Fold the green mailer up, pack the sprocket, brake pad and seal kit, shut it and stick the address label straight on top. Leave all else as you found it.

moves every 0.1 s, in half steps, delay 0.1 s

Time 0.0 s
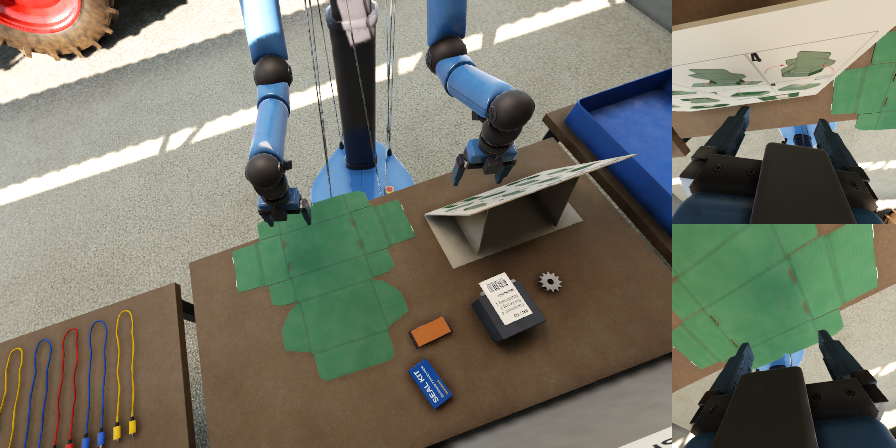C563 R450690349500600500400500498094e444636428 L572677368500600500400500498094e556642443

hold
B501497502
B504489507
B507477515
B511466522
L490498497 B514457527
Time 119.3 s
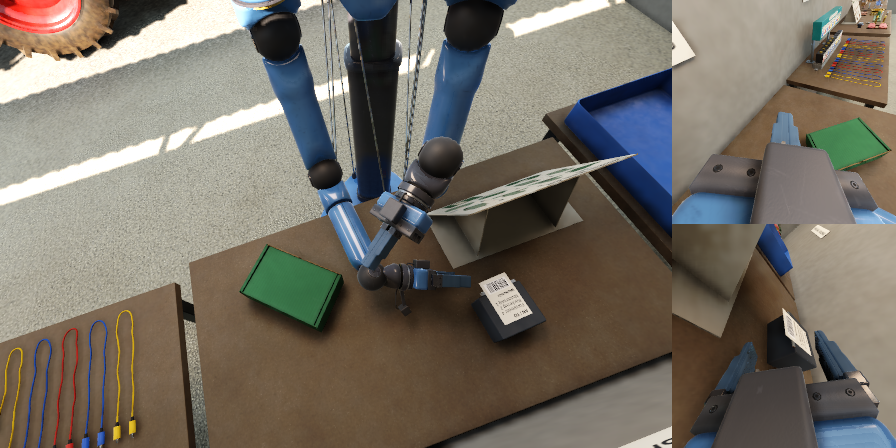C563 R563708312598517501516410461084e473686384 L502637297442535426431527567000e548687378

R550498501498498502461
R550500499
R544502499
R540502499
R536502501
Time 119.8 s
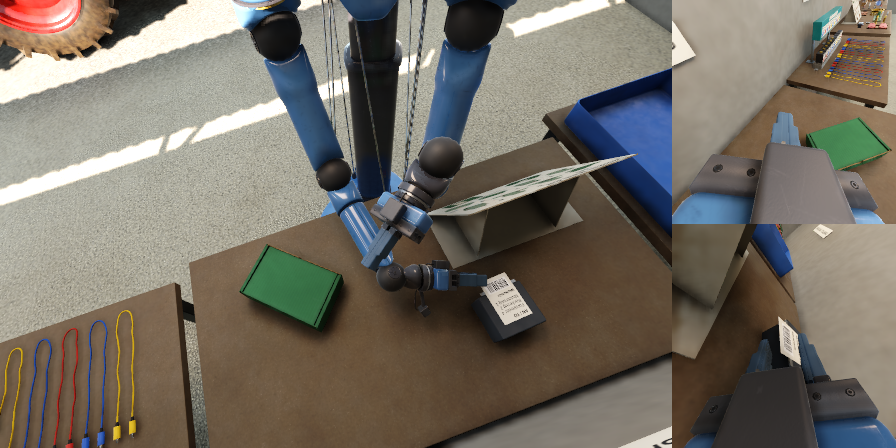C563 R575708312598518501517409462040e480681380 L502637297442535426431527567000e548687378

R532502501
R520500500
hold
hold
R500500500500500500460
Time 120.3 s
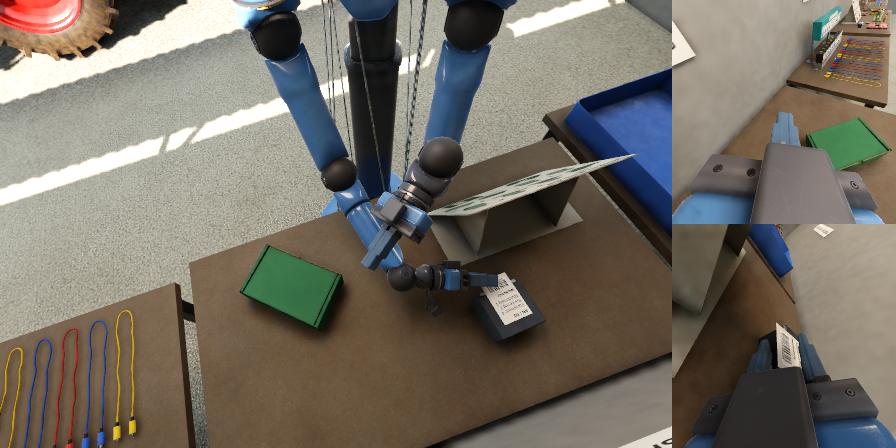C563 R581708311598518501517409461040e484678377 L502637297442535426431527567000e548687378

R500500500
hold
hold
hold
hold
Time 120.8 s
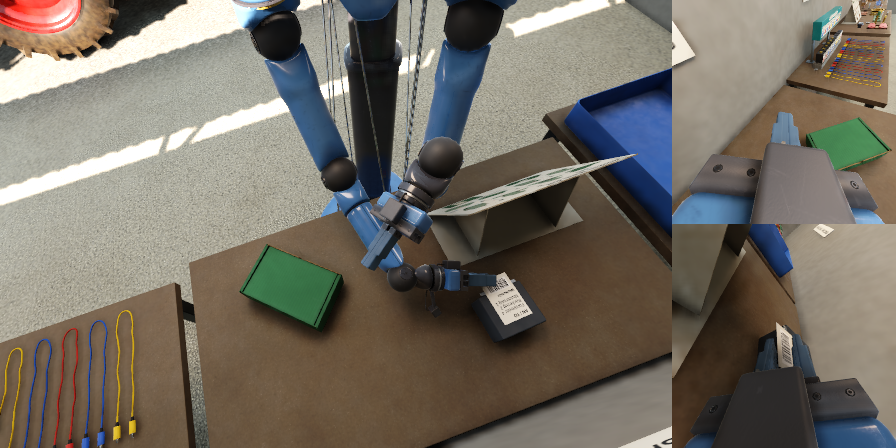C563 R581708311598518501517409461017e484677377 L502637297442535426431527567000e548687378

hold
hold
hold
R500492500
R500482498
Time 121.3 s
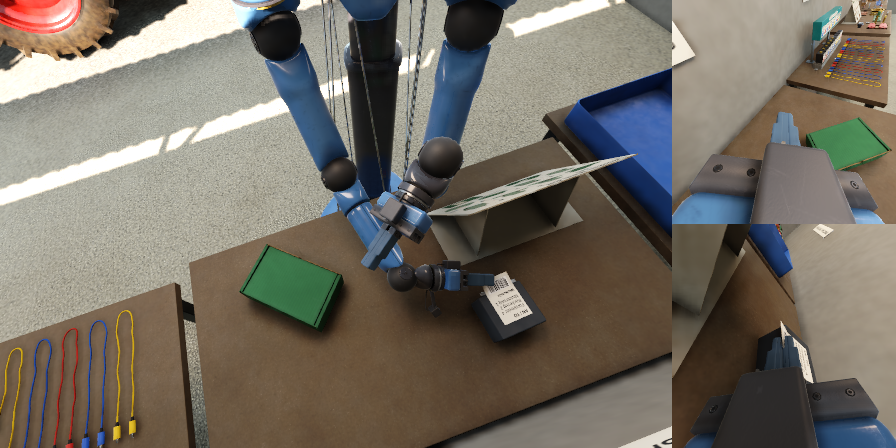C563 R581708311598518501517409462004e484677377 L502637297442535426431527567000e548687378

R500472496500500498500
R502464494500500498500
R502458494
R502452494
R502446494
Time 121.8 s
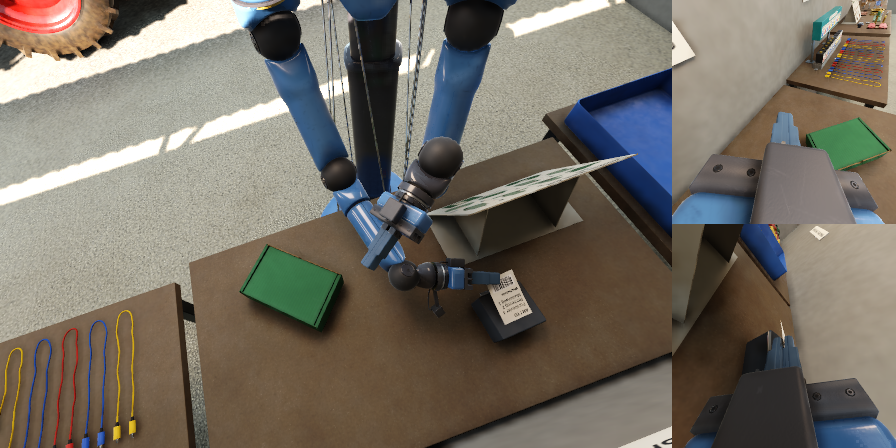C563 R582699310598518501517409461004e484678377 L502637297442535426431527567000e548687378

R502442496
R500458498
R500484500
hold
hold
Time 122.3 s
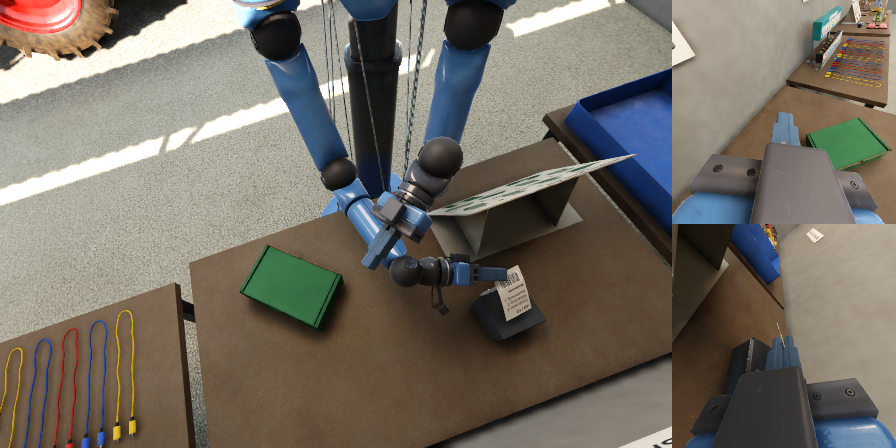C563 R582689309598518501517409461004e484678377 L502637297442535426431527567000e548687378

R466484493
R430470486500502500500
R408474492500508500500
R398484502500514498500
R390492508500518498500
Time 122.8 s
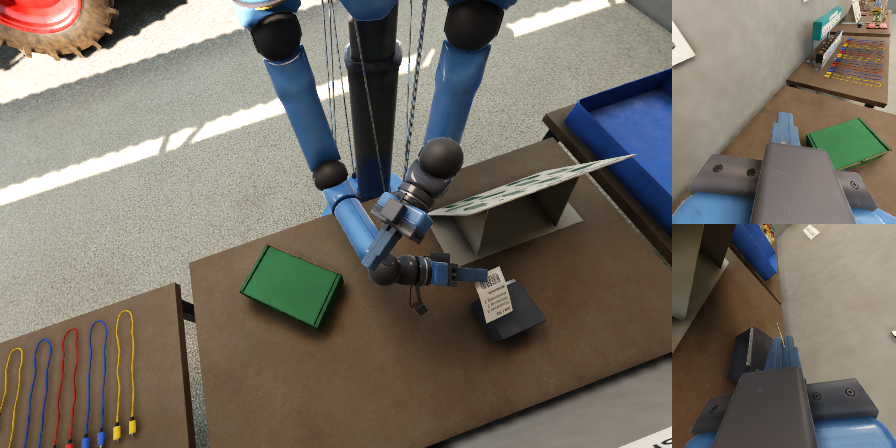C563 R566684307598518497515409461004e477682380 L502638297442535426431527567000e548687378

R388494509500520500500
R388496510500522500500
R386498509500522500500
R386498509500522500500
R386498509500522500500 L494504500500502498500
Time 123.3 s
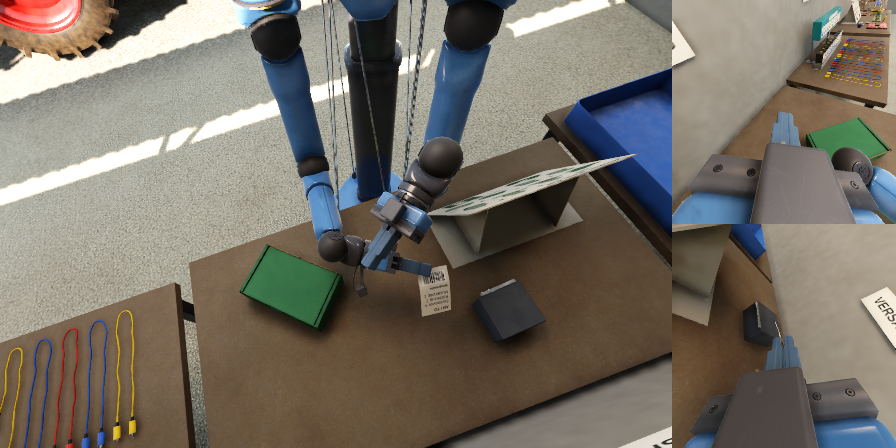C563 R535683310596518477507409458004e462694397 L502637297442535426431527567000e548687378

R386498509500520498500 L466528499502516494500
R386500509500520498500 L438554497504532488500
R386502509500522500500 L428568494506540486500
R388504507500522500500 L426568496506542486500
R388506509500520500500 L428568498506540484500
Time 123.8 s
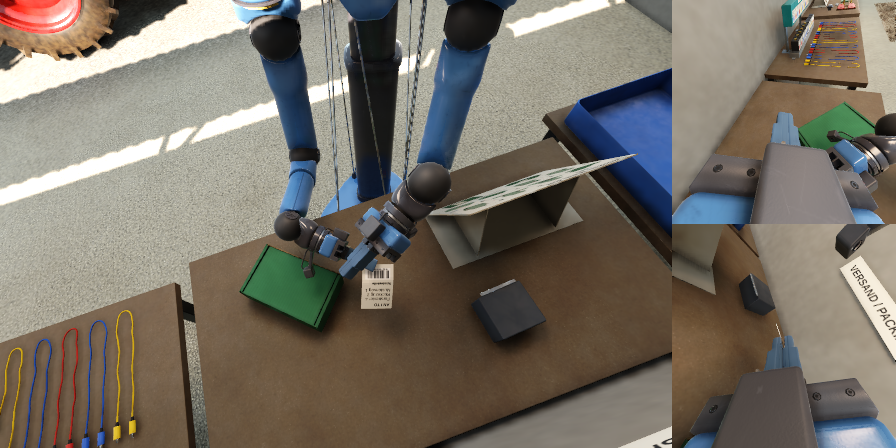C563 R500683313588518456497409458004e453699415 L487651296428544446455530584000e546686378

R388506509500520500500 L428568498506540484500
R388506509500522500500 L428568498506540486500
R388506507500522500500 L430568498506540486500
R388508507500522500500 L432566498504540484500
R388508509500522500500 L434566499504540484500
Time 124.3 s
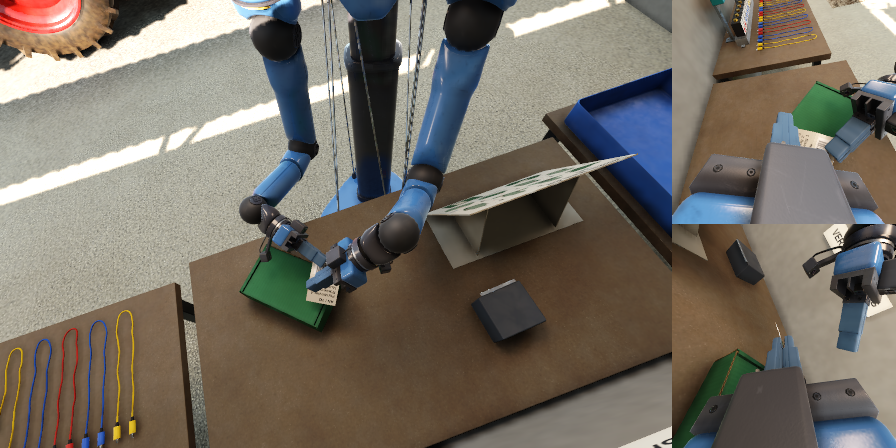C563 R473684316579518441490409459004e451699422 L469669296421556475491529595000e541682373

R386506509500520500500 L432566498506540484500
R394506508500518500500 L434566499506540484500
R434504505500512500500 L438562499506536486500
R478502502 L444558497504534488500
L462540499502524490500
